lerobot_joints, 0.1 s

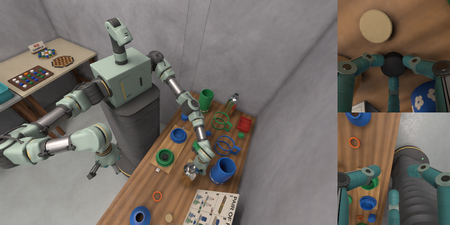R joints 118 67 -101 125 -113 118 23, 370 -328 344, 0 0 -100, -100 10 0, 46, tips 0 -31 146, 27 16 146, -26 15 147. L joints 67 1 -78 36 -141 93 110, 619 58 23, 0 0 -100, -21 98 0, 32, tips 0 24 146, 21 -12 146, -21 -12 145. Torso joints 426. Base. Camera 698 -355 1025, -42 47 -78, 71 70 4
{"right_j1.pos": 117.8, "right_j2.pos": 67.4, "right_j3.pos": -100.8, "right_j4.pos": 124.8, "right_j5.pos": -113.2, "right_j6.pos": 118.4, "right_j7.pos": 23.0, "right_grip.pos": 32, "right_thumb_x.pos": 0.0, "right_thumb_y.pos": -31.1, "right_thumb_z.pos": 146.1, "right_index_x.pos": 27.2, "right_index_y.pos": 15.7, "right_index_z.pos": 146.2, "right_middle_x.pos": -26.4, "right_middle_y.pos": 15.3, "right_middle_z.pos": 146.6, "left_j1.pos": 66.7, "left_j2.pos": 0.8, "left_j3.pos": -78.1, "left_j4.pos": 36.1, "left_j5.pos": -140.8, "left_j6.pos": 92.8, "left_j7.pos": 109.7, "left_grip.pos": 23, "left_thumb_x.pos": 0.0, "left_thumb_y.pos": 23.9, "left_thumb_z.pos": 145.9, "left_index_x.pos": 21.2, "left_index_y.pos": -12.3, "left_index_z.pos": 145.7, "left_middle_x.pos": -20.9, "left_middle_y.pos": -11.9, "left_middle_z.pos": 145.5, "t1.pos": 426.1, "forward.pos": 0.0, "left.pos": 0.0, "turn_left.pos": 0.0}

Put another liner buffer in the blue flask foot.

{"right_j1.pos": 117.8, "right_j2.pos": 67.4, "right_j3.pos": -100.8, "right_j4.pos": 124.8, "right_j5.pos": -113.2, "right_j6.pos": 118.4, "right_j7.pos": 23.0, "right_grip.pos": 32, "right_thumb_x.pos": 0.0, "right_thumb_y.pos": -30.3, "right_thumb_z.pos": 146.1, "right_index_x.pos": 27.2, "right_index_y.pos": 15.9, "right_index_z.pos": 146.1, "right_middle_x.pos": -26.5, "right_middle_y.pos": 15.5, "right_middle_z.pos": 146.5, "left_j1.pos": 66.7, "left_j2.pos": 0.8, "left_j3.pos": -78.1, "left_j4.pos": 36.1, "left_j5.pos": -140.8, "left_j6.pos": 92.8, "left_j7.pos": 109.8, "left_grip.pos": 12, "left_thumb_x.pos": 0.0, "left_thumb_y.pos": 18.8, "left_thumb_z.pos": 143.9, "left_index_x.pos": 14.1, "left_index_y.pos": -7.2, "left_index_z.pos": 142.7, "left_middle_x.pos": -13.8, "left_middle_y.pos": -7.9, "left_middle_z.pos": 143.4, "t1.pos": 426.1, "forward.pos": -0.1, "left.pos": 0.0, "turn_left.pos": 0.0}
